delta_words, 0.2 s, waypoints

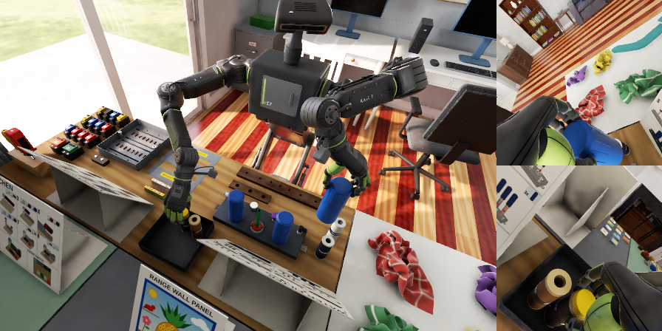R -193 787 493, 0 100 1, -28 0 -96, 33, tips 15 23 124, 21 71 125, 3 71 125, -12 65 122, -27 67 109. L 262 491 400, -1 100 0, -96 -1 29, 52, tips 16 -15 124, 20 -81 125, 4 -82 126, -12 -74 122, -28 -77 109. Base. Camera 891, 4 72 69, 100 -5 0

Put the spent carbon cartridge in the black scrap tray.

R down 1 close 15t502524493i499484496m501491497r500500500l500500500 L right 0 close 15t503461488i499523496m501514497r500501500l500500500 B500500500
